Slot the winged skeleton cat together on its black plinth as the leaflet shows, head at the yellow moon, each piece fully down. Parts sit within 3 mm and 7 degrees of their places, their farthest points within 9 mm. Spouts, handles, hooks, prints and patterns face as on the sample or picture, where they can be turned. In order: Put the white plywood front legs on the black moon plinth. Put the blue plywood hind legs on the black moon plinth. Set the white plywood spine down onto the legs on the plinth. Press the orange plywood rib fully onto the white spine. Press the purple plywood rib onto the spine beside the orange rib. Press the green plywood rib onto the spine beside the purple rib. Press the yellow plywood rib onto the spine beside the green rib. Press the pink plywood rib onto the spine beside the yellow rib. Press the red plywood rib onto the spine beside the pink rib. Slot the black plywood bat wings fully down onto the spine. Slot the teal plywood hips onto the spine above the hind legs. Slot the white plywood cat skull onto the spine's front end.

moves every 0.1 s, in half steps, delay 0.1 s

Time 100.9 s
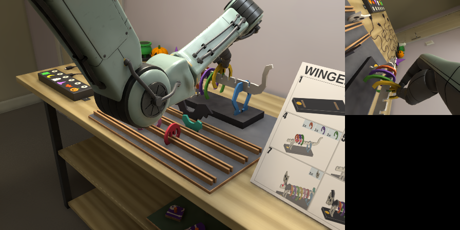C527 R537577485535580548441478578000t519547648i522565650m508554576r486552567e483553373

R500520498
R500520500
R500520500
R500518500
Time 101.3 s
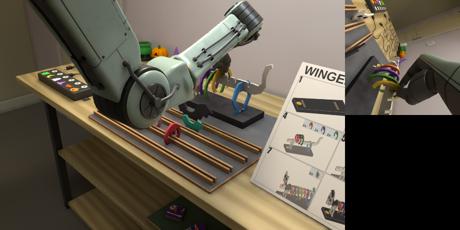C527 R536581485534580549441478577000t519548648i522565650m508554576r486552567e483554372

hold
hold
hold
R500506504486502504500t505523491i505476489
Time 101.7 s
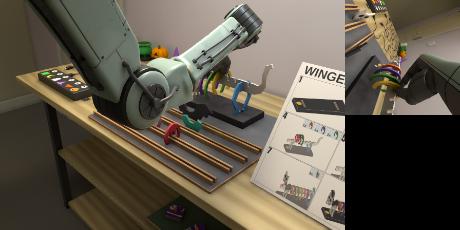C527 R536581485534580549441478577000t519548648i522565650m508554576r486552567e483554372

R501504506474502505500t501508497i501492497
R501502508470504506500t500499500i501500500
R501498506470504506500i500501500
R501490506470504506500t501499500
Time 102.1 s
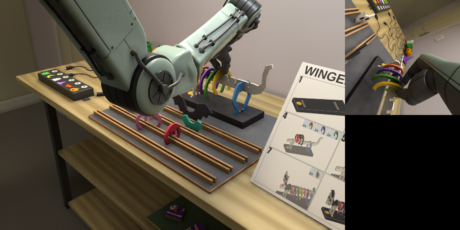C527 R536581485533588534443490581000t518547648i522567650m508554576r486552567e486550378

R499482508472504505500t501499500i500500499
R497476510472504503500t501497500i500502500
R497478508474502503500t500496500i499504500
R497486506484502502500t500496500m500500501r500499501
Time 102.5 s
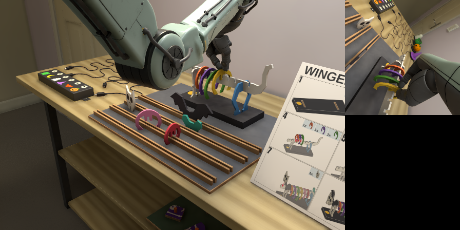C527 R536578486530594514445506583000t519544648i522569650m508554576r486552567e490543388

Rm500498505r500498505
Rt501498500i500502500m500496507r500497508
Rt501499501m500500506r500497508
Rt500500501i500499500m500500509r500499508
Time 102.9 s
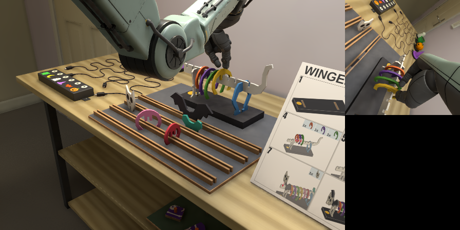C527 R536577486530595509446509583002t519540648i521572650m508551581r486549573e491540391

Rt500503500i500496500
Rt500505500r500500503
Rt500505500i500495500
Rt500504500i501496500
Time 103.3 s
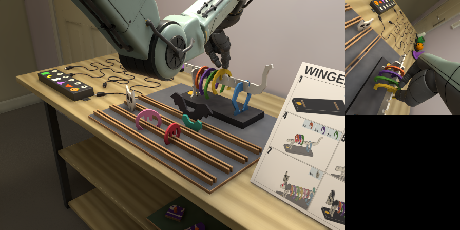C527 R536577486530595509446509583000t519543648i522569650m508552589r486549580e491540391

Rt500504500i501495500
Rt500504500i501495500
Rt500504500
R500502498t500504499i500496499
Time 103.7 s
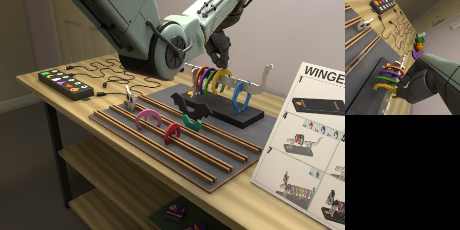C527 R536577486530595509446509583000t520547649i522564651m508552589r486548580e491540391

R500508498t501515495i502485495m500500498r500500497
R500514498t501509497i501491497m500500496r500500496
R500522498t501503499i501496499
R500532496t501506498i501494498m500500496r500500496
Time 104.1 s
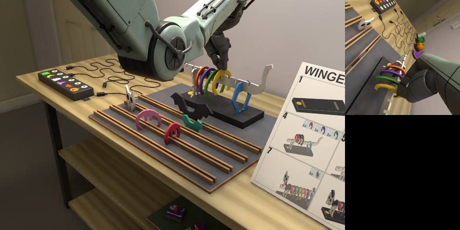C527 R536579486530595509446509583000t519549648i522562650m508552586r486548577e491541391

R501532494r500501497
R501530494r500501499
Rm500500501
R502532496r500500502
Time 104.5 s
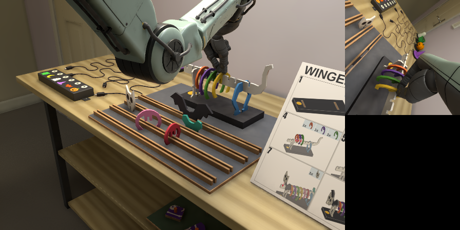C527 R536581486530595511446508584000t518548649i522562650m508552583r486549574e490542390

hold
hold
R502518496t502507498
R497504494498500500500t502502499i500500499m500500502r500500501
R483488490502504500500t501493500i498511501m500500503r500499503
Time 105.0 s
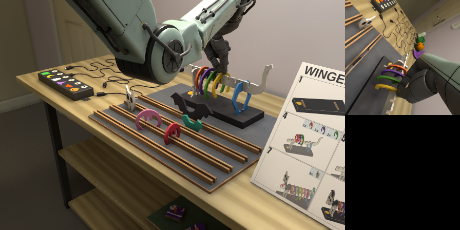C527 R536581486530595510446508584000t518548649i522562650m508552585r486549576e490542389

R466472482506510497500t501486500i498516500m500500504r500499504
R444476469511516493500t501486500
R426494459515518492500t500491500
R418514455515520494500
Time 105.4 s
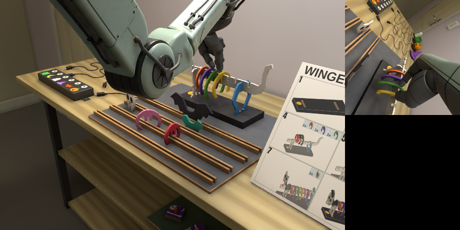C527 R529577482533593513452505588007t519537648i521576650m508552589r487548579e483549383

R418522455515522494500
R414528452515524492500
R411526450515524492500
R409526449517524492500
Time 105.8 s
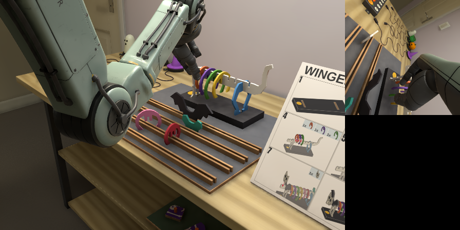C527 R509581471542589518469495595012t519534648i520578650m508552589r487548580e462562358

R407528449517524492500
R411528450517522492500
R418528454515522492500
R433524464511518495500
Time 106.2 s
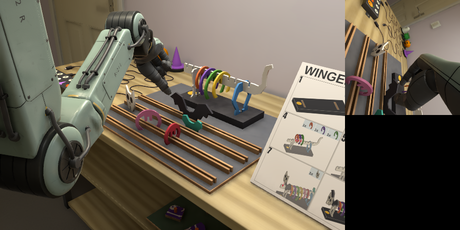C527 R492586461550584521484485598012t519534648i520578650m508552589r487548580e453565340

R455520477510510497500
R476514489506506497500
hold
hold
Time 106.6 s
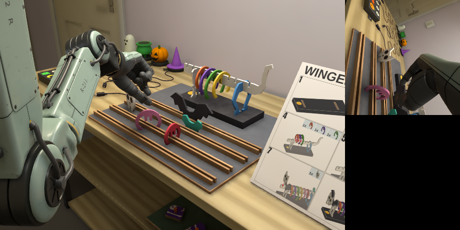C527 R481590455555581522493478597012t519534648i520578650m508552589r487548580e452564329

hold
hold
R500514498t500504500i500496500
R500528498498500502500t500505500i500495500
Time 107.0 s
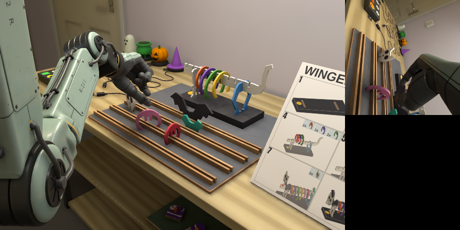C527 R481590455555581522493478597012t519534648i520578650m508552589r487548580e452564329

R500534500t500505500i501494500
R500536500t500504500i501494500
R500530500t500504500i501494500
R500522498i501494500
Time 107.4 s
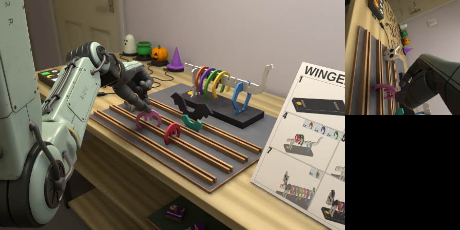C527 R481597455554582521494479598004t519539648i521572650m508552589r487548580e452564328

R500510500t500504500i501494500
R500504500t500504500i501494500
Rt500504500i500495500
Rt500501500i500497499
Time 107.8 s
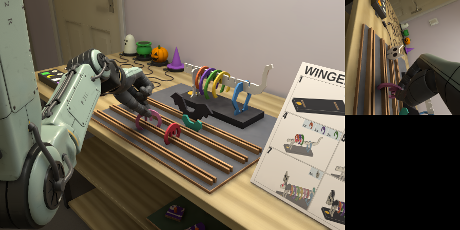C527 R481600455554582521494479598000t519543649i522566651m508552589r487548580e452564328

Rt501512496i502486494m500500499r500500498
Rt503525490i505476488m500500496r500500496
R500500500t505535484i506470484
R500492500t505535484i506472484m500500496r500500496
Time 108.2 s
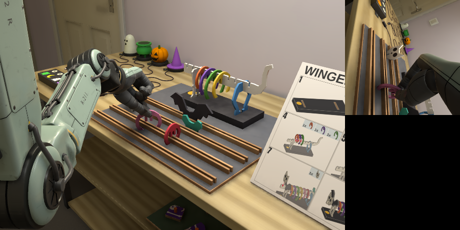C527 R481600455554582521494479598000t519543649i522561650m508552587r487548577e452564328

R502482500500498500500t505534485i506468484m500500496r500500497
R511468505500496500500m500500496r500500497
R525456509500494500500m500500496r500501497
R547450519500488500500
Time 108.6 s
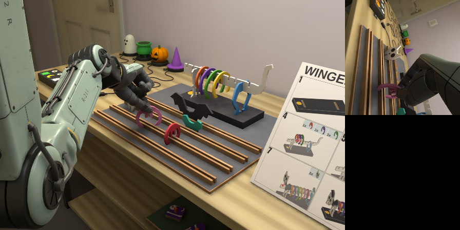C527 R482596455554582522492479597000t518545648i523563650m508552582r487548573e452564328

R564448527500482500500t506533486i506467483m500500496r500501497
R576448531502480500500
R583446534502480500500m500501497r500501497
R585448534500478498500
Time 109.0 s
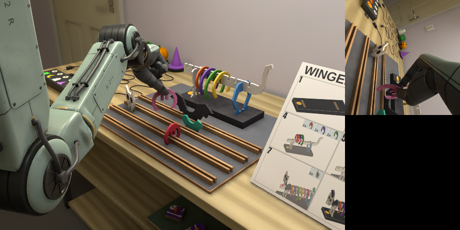C527 R495585461551581529480479596000t518545648i523563650m508552578r486549570e452565337

R583446534500478498500
R583448534500478500500t507533485m500501499r500502499
R585450534500478500500
R587456536500478500500
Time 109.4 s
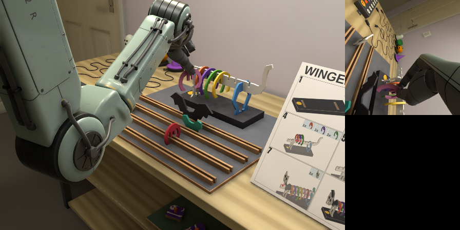C527 R513573469545581537465479591000t518545648i523563650m508553576r486551568e461563353

R587466536500476500500
R583486534500476500500
R576506531502480500500
R557526521502486500500
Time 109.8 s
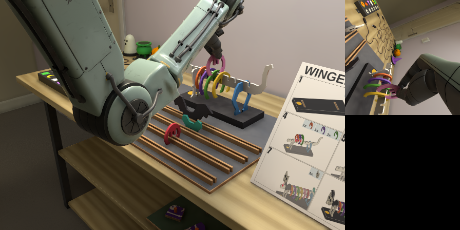C527 R533567478537581545447478582000t518545648i523563650m508554576r486552568e481555370

R536538514500490500500
R515538506
R504528500
R500514498
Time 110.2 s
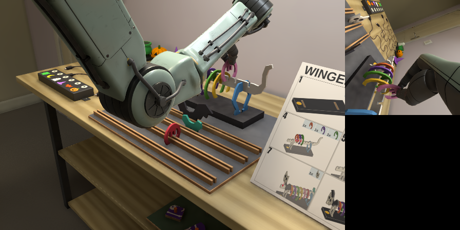C527 R540573481534581548442478578000t518545648i523563650m508554576r486552568e485553372

hold
hold
R500502500502502500500
R500502498504504502500t508533485
